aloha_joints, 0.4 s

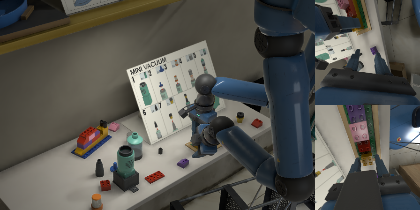R joints -28 2 93 0 -96 130, 410 -43 52, 0 0 -100, -98 21 0, 44. L joints -25 -29 119 3 -52 71, 358 74 96, 54 -31 -78, -54 58 -61, 44. Torso joints 717. Base. Camera -319 1255 1132, 49 -68 -54, -80 -60 3
[-0.437, -0.509, 2.083, 0.059, -0.902, 1.231, 0.47, -0.485, 0.043, 1.627, -0.004, -1.669, 2.271, 0.47, 0.717, 0.000, 0.000, 0.000]

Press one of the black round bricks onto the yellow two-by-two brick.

[-0.314, -0.263, 1.978, 0.157, -1.279, 0.973, 0.34, -0.401, -0.030, 1.865, -0.004, -1.833, 2.187, 0.53, 0.717, 0.000, 0.000, 0.000]
